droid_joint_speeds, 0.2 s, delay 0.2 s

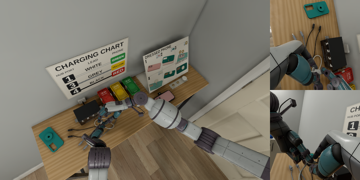R joints 47 5 -29 72 85 -53 -40, 757 184 121, -5 71 -71, 52 62 58, 10, tips 22 36 153, 24 78 155, 9 54 89. L joints 37 42 -31 108 39 -70 144, 738 207 114, 57 -71 -42, -19 -61 77, 2, tips 21 -43 154, 24 -74 155, 9 -56 79. Torso joints 549. Base. Camera 481 244 926, 36 -36 -86, -58 -81 9

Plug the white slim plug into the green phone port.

[0.01, 0.07, 0.03, 0.10, 0.01, -0.05, 0.08, 0.93, 0.000, 0.000, 0.000, 0.000, 0.000, 0.000, 0.000, 0.000, 0.007, 0.00, 0.00, 0.00, 0.00, 0.00, 0.00, 0.00, 1.00, 0.000, 0.000, 0.000, 0.000, 0.000, 0.000, 0.000, 0.000, 0.000, 0.000, 0.000, 0.000, 0.00]
